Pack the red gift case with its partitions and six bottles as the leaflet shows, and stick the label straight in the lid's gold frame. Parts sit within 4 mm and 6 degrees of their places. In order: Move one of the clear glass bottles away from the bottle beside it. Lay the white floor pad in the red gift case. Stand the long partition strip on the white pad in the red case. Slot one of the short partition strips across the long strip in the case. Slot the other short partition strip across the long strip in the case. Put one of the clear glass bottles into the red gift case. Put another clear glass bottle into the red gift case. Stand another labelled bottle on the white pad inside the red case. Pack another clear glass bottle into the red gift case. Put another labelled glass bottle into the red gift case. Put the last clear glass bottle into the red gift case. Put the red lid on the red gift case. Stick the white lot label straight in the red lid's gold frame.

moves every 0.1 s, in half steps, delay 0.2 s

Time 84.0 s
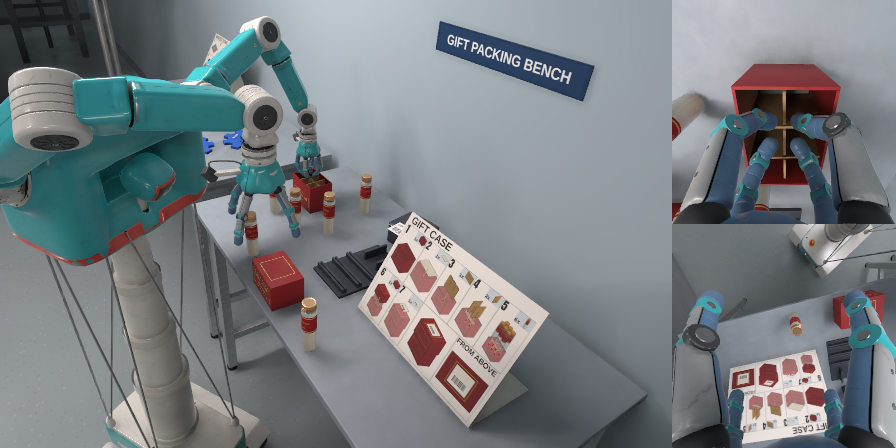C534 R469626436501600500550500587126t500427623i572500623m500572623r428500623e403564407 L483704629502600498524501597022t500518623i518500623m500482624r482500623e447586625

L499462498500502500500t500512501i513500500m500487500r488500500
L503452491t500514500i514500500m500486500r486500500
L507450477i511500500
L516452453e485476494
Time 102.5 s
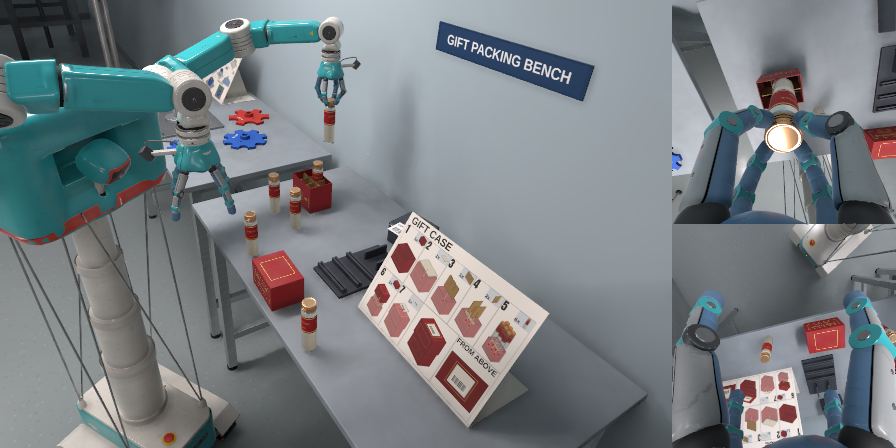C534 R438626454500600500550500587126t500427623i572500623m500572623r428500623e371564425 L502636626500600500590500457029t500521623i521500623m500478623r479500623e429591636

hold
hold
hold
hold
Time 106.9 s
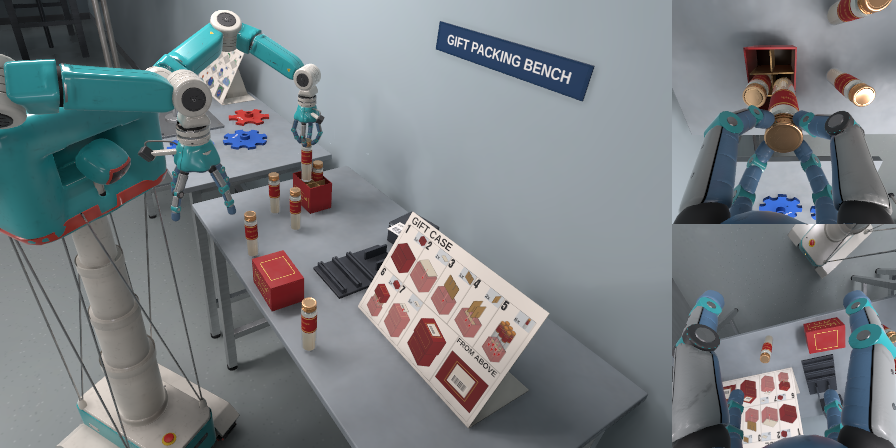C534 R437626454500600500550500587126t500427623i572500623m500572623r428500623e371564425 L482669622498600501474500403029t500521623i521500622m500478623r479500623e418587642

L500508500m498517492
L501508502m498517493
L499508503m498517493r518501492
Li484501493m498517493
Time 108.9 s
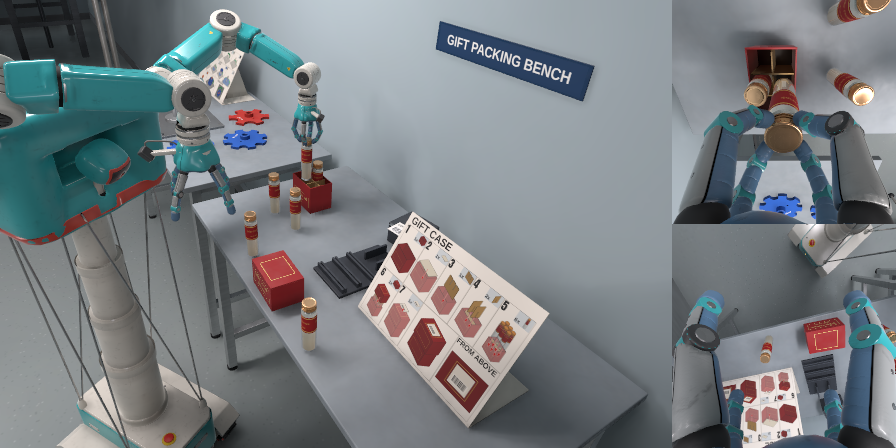C534 R437626454500600500550500587126t500427623i572500623m500572623r428500623e371564425 L482669622499600500474500403029t500520623i521500623m500478623r479500623e418587642

L496502499501498497500i484501493m498517493r517501492
L498506501i484501493m498517493r517501492
L499508503500500500500i484501493m498517493r517501492
L499510503i484501492m498517492r517501492
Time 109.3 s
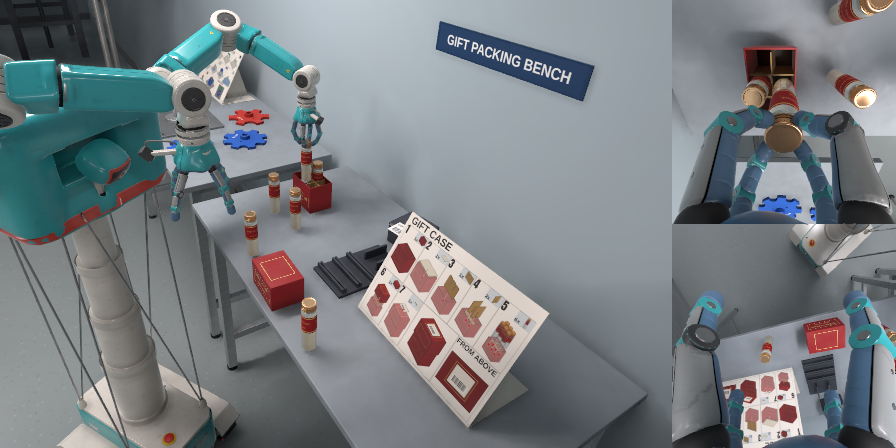C534 R437626454501600500550500587126t500427623i572500623m500572623r428500623e371564425 L482671622500600501475501403029t500520623i521500623m500478623r479500623e418587642

Li484501492m498517492r517501492
Li484501492m498517492r517501492
Li484501493m498517493
Li484501493m498517493r517501492
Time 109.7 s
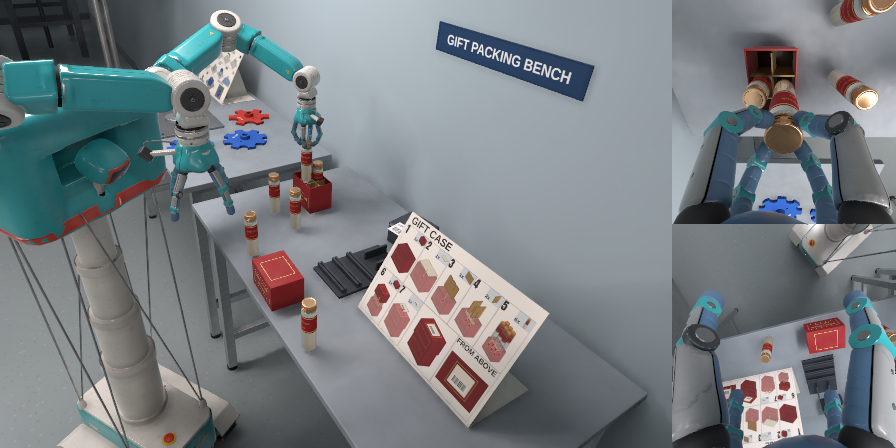C534 R437626454501600500550500587126t500427623i572500623m500572623r428500623e371564425 L482671622500600501475501403028t500520623i521500622m500479623r479500623e418588642

L499504503i484501493m498517493r517501493
L499494503i484501493m498517493r517501493
L499484503i484501493m498517493r517501493
L501480502i484501493m498517493r518501492
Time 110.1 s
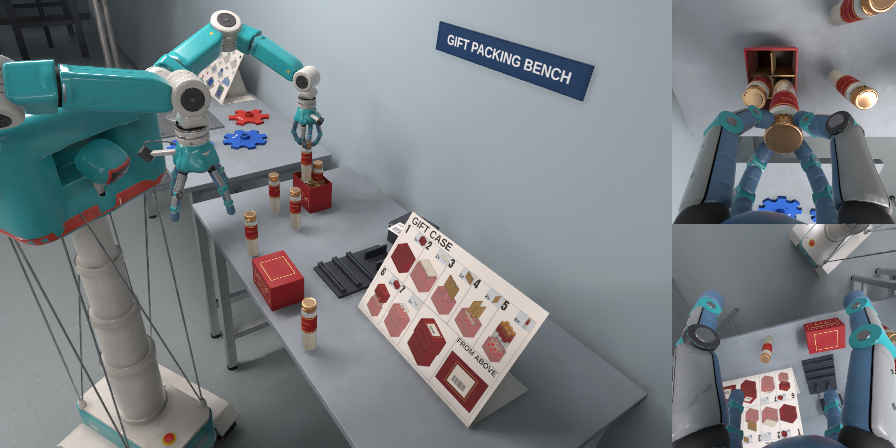C534 R437626454500600500550500587126t500427623i572500623m500572623r428500623e371564425 L482671622499600501475501403029t500520623i521500622m500478623r479500623e418588642

L499482498i484501493m497517493r518501492
L499488498i484501493m497517493r518501492
Li484501493m497517493r518501492
Li484501493m497517492r518501492
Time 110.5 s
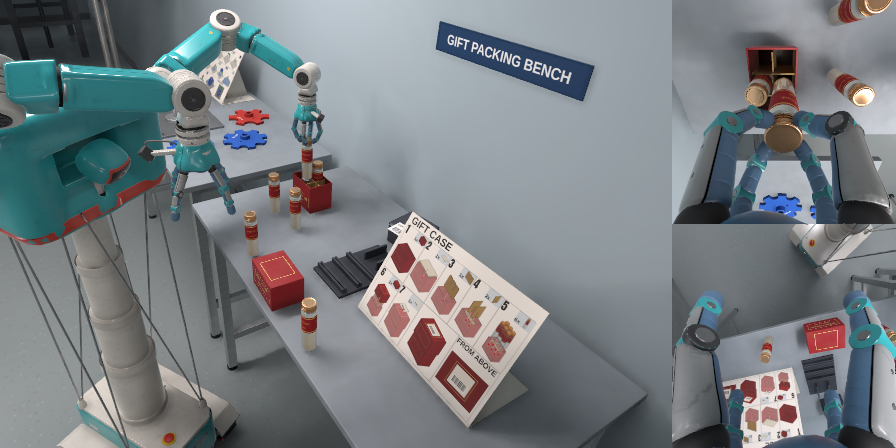C534 R437626454501600500550500587126t500427623i572500623m500572623r428500623e371564425 L482668622499600501475501403029t500520623i521500622m500478623r479500623e418587642

L498496501i484501493m497517492r518501492
Li484501493m497517492r518501492
Li484501493m497517493r518501492
L496496501i484501493m497517493r518501492
Li484501492m497517492r518501491
Li484501493m497517492r518501492
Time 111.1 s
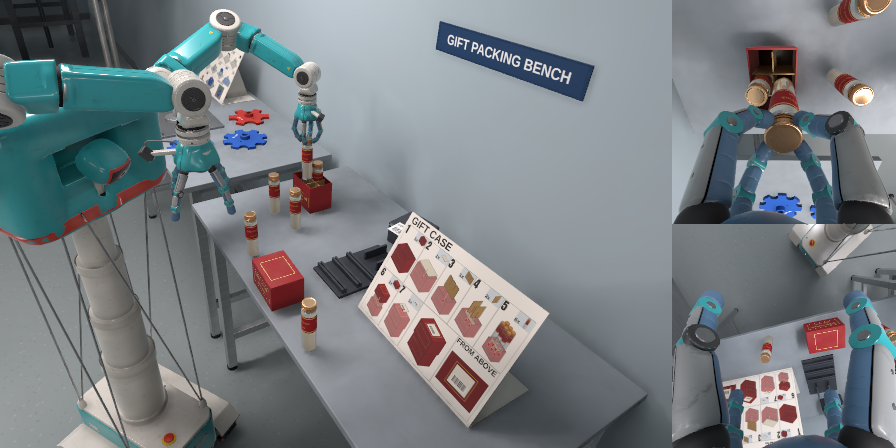C534 R437626454500600500550500587126t500427623i572500623m500572623r428500623e371564425 L482668622499600501475501403029t500520623i521500622m500478623r479500623e418587642

Li484501493m497517492r518501492
Li484501493m497517493r518501492
Li484501493m497517493r518501492
L500500500i484501492m497517492r518501491
L501506497i484501493m497517492r518501492
L499508496i484501493m497517492r518501492
L497502497i484501493m497517492r518501491
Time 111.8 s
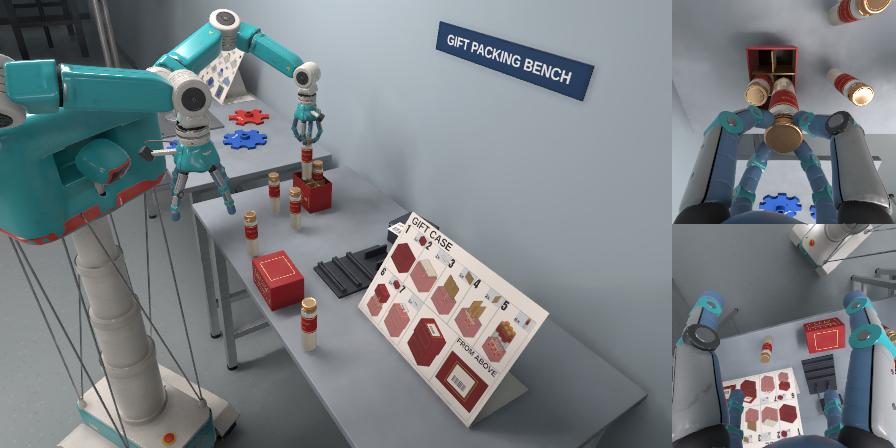C534 R437626454500600500550500587126t500427623i572500623m500572623r428500623e371564425 L482668622499600501475501403029t500520623i521500622m500478623r479500623e418587642

L496502499i484501493m497517492r518501491
L498504501i484501493m497517492r518501491
L498506501i484501493m497517493r518501492
L500508500i484501493m497517492r518501492
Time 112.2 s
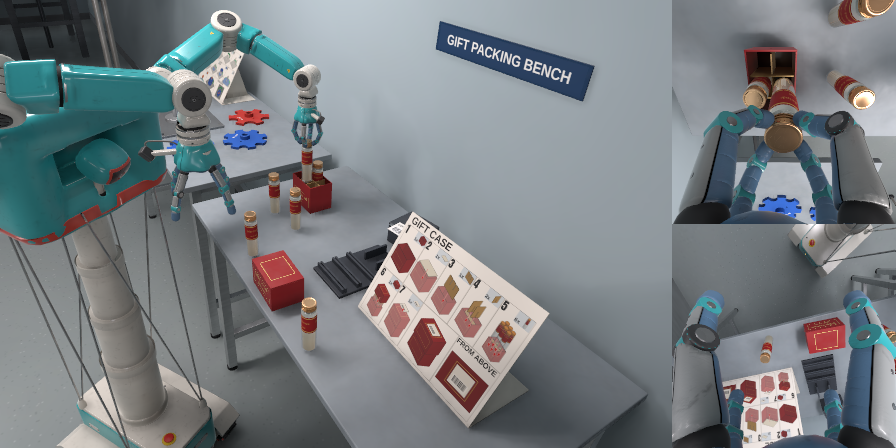C534 R437626454500600500550500587126t500427623i572500623m500572623r428500623e371564425 L482670621499600501475501403029t500520623i521500622m500478623r479500623e419588641

L500506500i484501493m497517492r518501492
Li484501492m497517492r518501491
Li484501492m497517492r518501491
Li484501493m497517492r518501491
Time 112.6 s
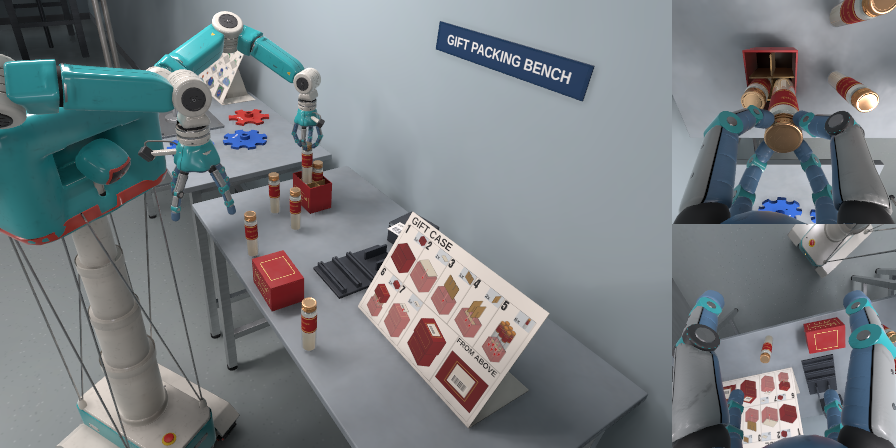C534 R437626454500600500550500587126t500427623i572500623m500572623r428500623e371564425 L482672621499600501475501403029t500520623i521500622m500478623r479500623e419588641

L498496501i485501493m497517492r518501491
L498512501i485501493m497517492r518501492
L499534503i484501493m497517492r518501492
L499552503498502501500i484501493m497517492r518501491
L499562503t500488495i485501493m497517492r518501491
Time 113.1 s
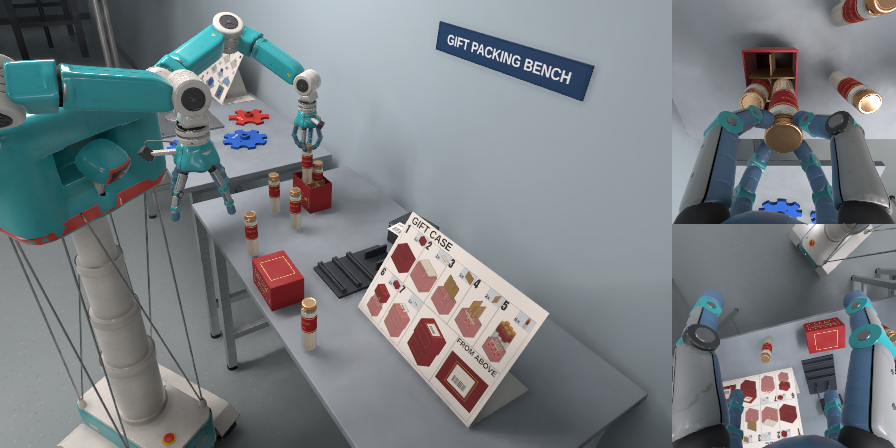C534 R437626454501600500550500587126t500427623i572500623m500572623r428500623e371564425 L482675621499600501475501403029t500520623i521500622m500478623r479500623e420589641

L496556501i485501493m497517492r518501491
L496542501i485501493m497517492r518501491
L498528501i485501493m497517493r518501492
L498522501i485501493m497517493r518501492
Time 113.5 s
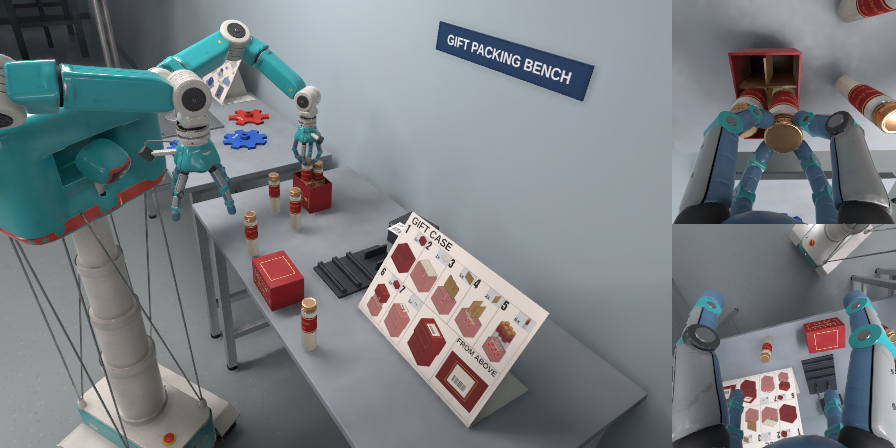C534 R437626454500600500550500587126t500427623i572500623m500572623r428500623e371564425 L482689621499600500474500403029t500521623i521500622m500478623r479500623e424595640

L498512501i485501493m497517493r518501492
Li485501493m497517492r518501491
L498496501i485501493m497517492r518501491
Li485501493m497517492r518501491
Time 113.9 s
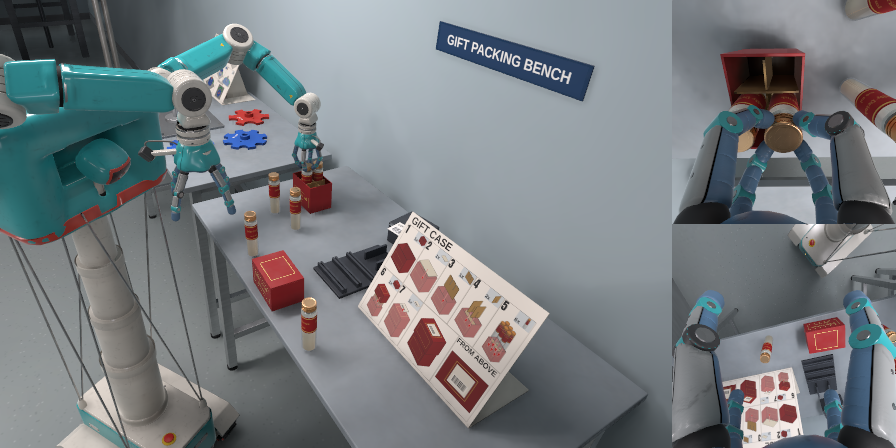C534 R437626454500600500550500587126t500427623i572500623m500572623r428500623e371564425 L482692621499600500474500403029t500521623i521500622m500478623r479500623e425597640

Lt500489495i486501493m497516493r516501492
Lt500495498i494500497m499507497r508500497
Lt500501500i501500500m500499500r499500500
Lt500502500i502500500m500498500r498500500
Lt500503500i503500500m500497500r497500500
